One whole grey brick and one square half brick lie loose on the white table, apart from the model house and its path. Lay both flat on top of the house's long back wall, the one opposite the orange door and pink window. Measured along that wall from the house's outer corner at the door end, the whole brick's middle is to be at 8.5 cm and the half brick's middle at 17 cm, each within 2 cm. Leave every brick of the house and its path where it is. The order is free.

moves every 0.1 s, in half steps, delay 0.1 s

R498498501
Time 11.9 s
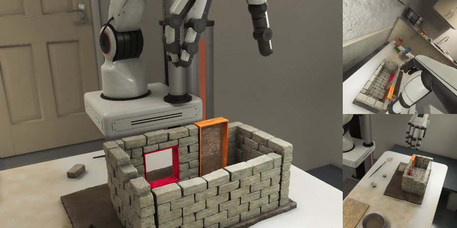C518 R524526403500600500408501460136t521485675i530648677m506649678r482650673l460647646e491461504

Ri499500500m500498500
Ri497500500m500473498r500485502l500497502
Ri494500500m501437479r501441491l502469509
Ri493500499m502425446r502418458l509424494
Rm503449441r503434425l510416453
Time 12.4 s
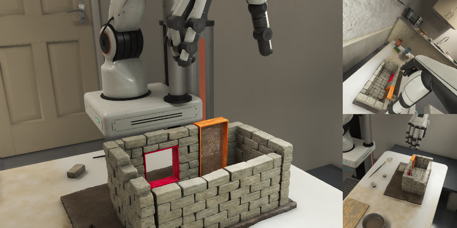C518 R524526403500600500408501460125t521485675i526649677m506613672r482622673l461636651e491461504

Rm502481460r502473443l505453435
Rm501496486r501495474l502490452
Rm500499491r501500496l500501485
Ri500501500r501500493l501500494
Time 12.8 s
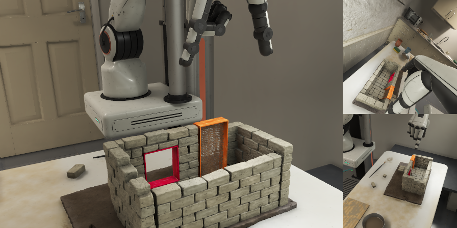C518 R524526403500600500408501460097t521484675i522643678m509562612r485557601l469555591e491461504

R490506506t500506501i500496500r500501494
R480516513500502500500t500511501i500490500
R468528520500504500500t500513501i500488500
R458538526498506499500t500513500i500489500
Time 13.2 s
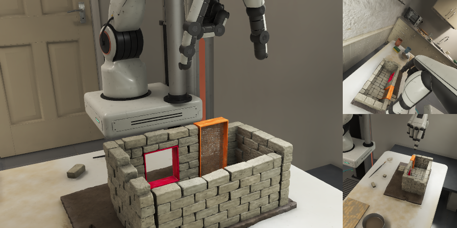C518 R522528404500600501408501461087t522491676i522637678m509562606r486557594l470555585e489460505

R451544528500508500500t500513500i500488500
R449546530500508500500t500512500i500489500
R449546530499508502500t500512500i500489500
R450546532499508502500t500511500i500488500
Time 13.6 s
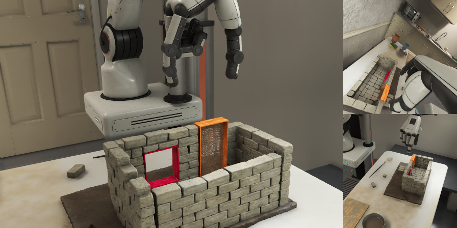C518 R512538409501600500406501465062t522508677i522621678m509562606r486557594l470555585e484456510

R451544530500508500500t500510500i500488500
R451546530502508501500t500510500i500488500
R451546530502508501500t500510500i500489500
R451546530499508502500t500510500i500495500
